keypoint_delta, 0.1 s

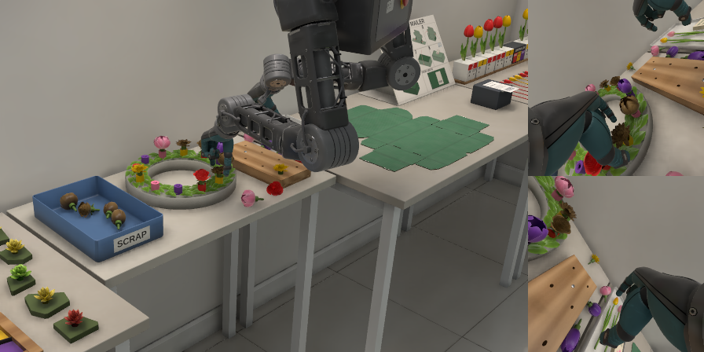R 41 720 1954, 34 87 37, -72 0 69, 47, tips 15 4 125, 15 89 125, 6 44 75, -10 41 66. L -85 778 1707, 0 100 0, 55 0 -84, 37, tips 15 -11 124, 15 -83 125, 6 -44 73, -10 -40 65. Base. Camera 866, 2 43 90, 100 -4 0

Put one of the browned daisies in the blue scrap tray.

R500500500t500500500i500500500m500500500r500500500 L500513500497500504503500496t500502500i500499500m500500501r500500501 B500500500
